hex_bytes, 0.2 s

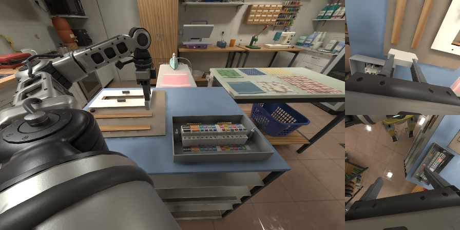R 206 -17 43, 0 100 0, -67 0 74, 110. L -109 252 453, -1 100 1, -5 -1 100, 43. Base. Head 48 39. Camera 426, 0 63 78, 100 0 0

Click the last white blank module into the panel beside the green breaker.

8008008008008008000005B77557E7800800800AFD800800800800800
